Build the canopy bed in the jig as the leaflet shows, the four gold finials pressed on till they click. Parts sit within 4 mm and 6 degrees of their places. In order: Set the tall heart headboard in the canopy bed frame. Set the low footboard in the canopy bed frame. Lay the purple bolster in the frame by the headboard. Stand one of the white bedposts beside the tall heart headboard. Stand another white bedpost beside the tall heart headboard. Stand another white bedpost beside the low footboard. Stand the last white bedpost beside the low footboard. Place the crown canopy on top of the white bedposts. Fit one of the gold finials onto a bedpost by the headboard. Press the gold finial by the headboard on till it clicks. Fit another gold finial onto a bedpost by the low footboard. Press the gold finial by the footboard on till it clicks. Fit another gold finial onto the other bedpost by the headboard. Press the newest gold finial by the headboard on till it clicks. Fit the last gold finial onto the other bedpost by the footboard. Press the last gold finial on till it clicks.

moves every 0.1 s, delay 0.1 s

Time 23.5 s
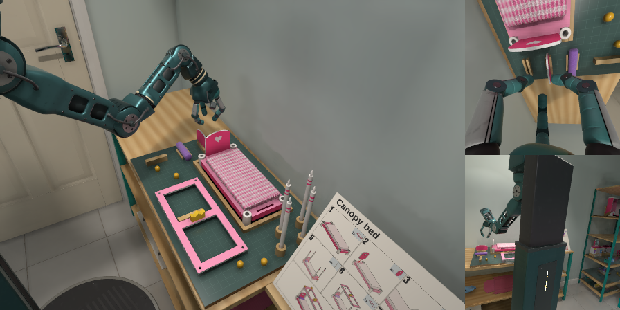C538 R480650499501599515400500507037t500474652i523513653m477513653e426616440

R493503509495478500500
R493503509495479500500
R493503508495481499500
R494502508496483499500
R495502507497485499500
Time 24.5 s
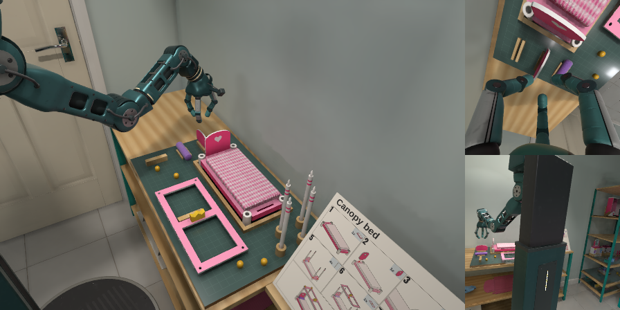C538 R474653505500600501412500452037t500474652i523513653m477513653e425614443

hold
hold
hold
R500503500
R500509500e500509500
R500517500e500518500
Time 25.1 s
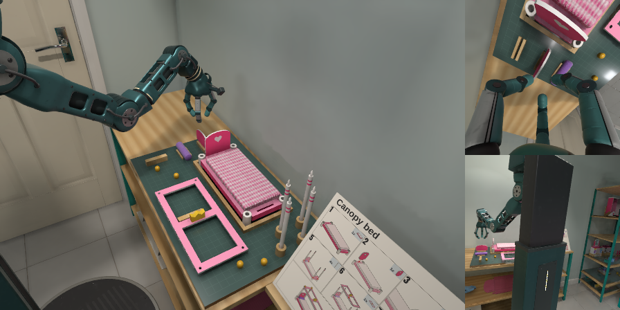C538 R474654506500600500413500450037t500474652i523513653m477513653e425616443

R500523500e500522499
R500525500e500521499
R500523500e500520499
R500518500e500519500
R500511500e501517501
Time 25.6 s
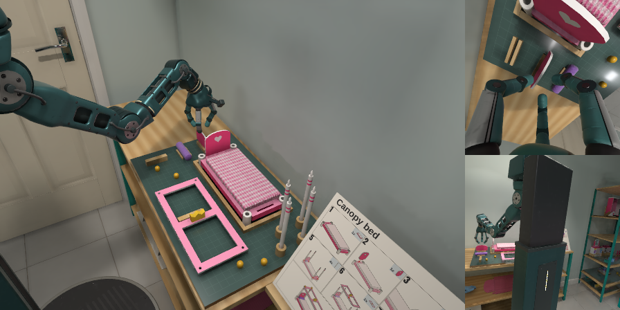C538 R474665506500600500413500450037t500474652i523513653m477513653e425625443

R500503500
hold
hold
hold
hold
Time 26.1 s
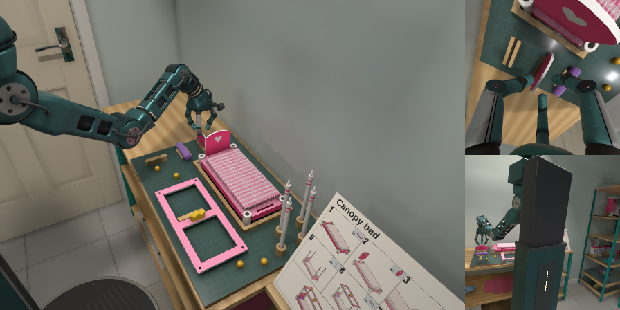C538 R474668506500600500413500450037t500474652i523513653m477513653e425629443

R501510500
R501518500
R501518500
R501513500500499500500
R500507500
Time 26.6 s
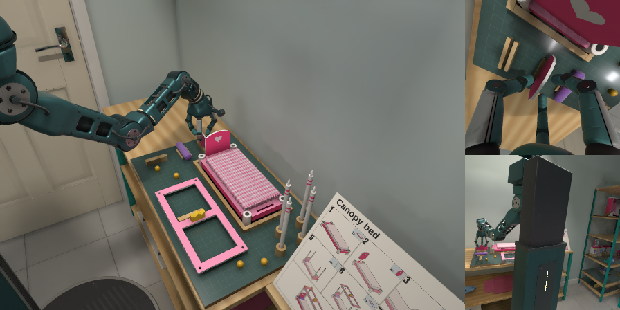C538 R474675506500600500413500450037t500474652i523513653m477513653e425630443

hold
hold
hold
Rt500505500i495497500m505497500
hold
hold
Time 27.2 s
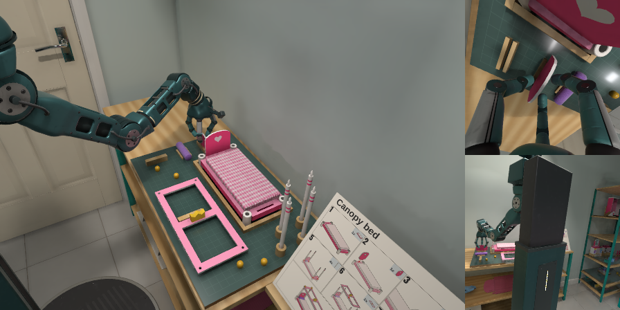C538 R474676506500600500414500450033t500476652i521512653m478512653e424631442

Rt500505500i495497500m505497500
Rt500505500i495497500m505497500
Ri495497500m505497500
Rt500505500i495497500m505497500
Rt500505500i495497500m505497500
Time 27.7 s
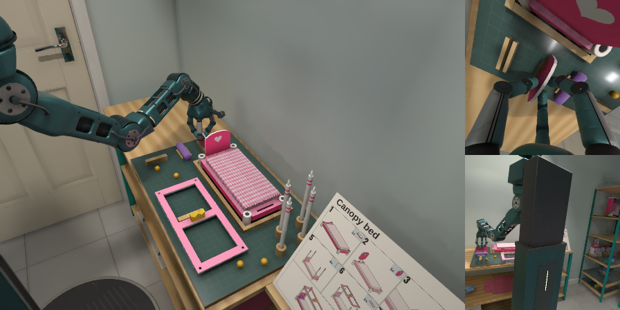C538 R474676506500600500414500450017t500483652i514508653m486508653e424631442

Ri495497500m505497500
Ri498499499m502499499
Rt500506497i491495495m509495495
Rt500512493i484491489m516491489
Rt500514492i483490489m517490489
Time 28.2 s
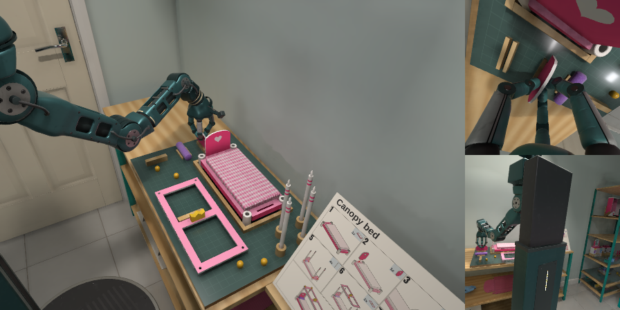C538 R474676506500600500414500450003t500487652i508504651m493504651e424631442

Rt500514492i487492491m513492491
Rt500515492i487492492
Ri487492492m513492492
R500495500t500516492i487491492m513492492
R500485500t500515492i487491491m513491492
R500472500i488491491m512491491
R500461500t500514493i489492492m511492492
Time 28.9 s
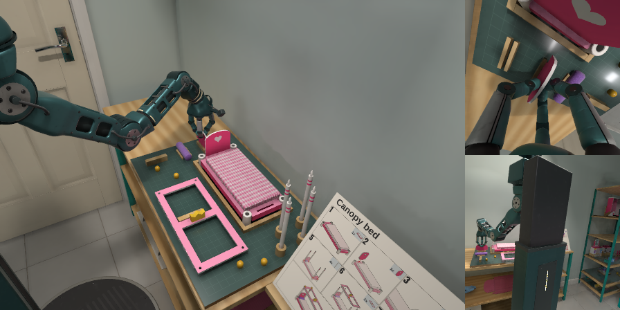C538 R474671506500600500414500450002t500487652i506504651m494504651e425630443

R500453500i490492493m510492493
R500448500t500513493i490492493m509492493
R501447498500501501500i491492494m509492494
R504447494500504501500i492492494m508492494
R511456483499509500500i492492494m508492494
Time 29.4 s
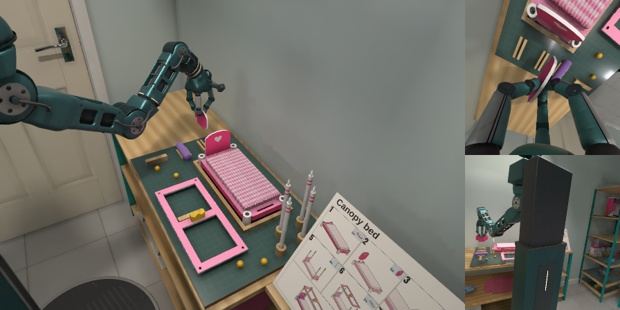C538 R475644505500600501413500451002t500487652i507504651m493504651e430620449

R520471469499516500500i492492494m507492494
R526488459500521500500i493492494m507492494
R529502456500523500500i493492494m507492494
R529511455499524501500t500511494i488493492m512493492
R529513455499524501500t500512494
